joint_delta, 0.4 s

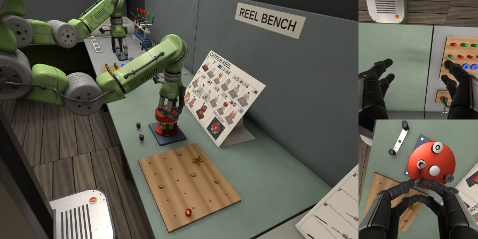R joints -8 -2 48 67 120 148 99, 516 -138 129, 1 0 -100, 88 47 1, 11, tips 19 -13 146, 18 14 146, -18 5 143, -18 -6 143. L joints 29 -14 78 52 111 159 -8, 446 401 203, 0 0 -100, -1 100 0, 108, tips 18 62 147, 18 -62 146, -18 -62 147, -18 62 147. Torso joints 787. Base. Camera 229 -758 588, 38 73 -57, 90 -43 6

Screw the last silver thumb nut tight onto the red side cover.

R497515414606409604950489t500510496i500485494m500495498r500506498 Lt501500500i500500501m500500500r500501500 B500500500
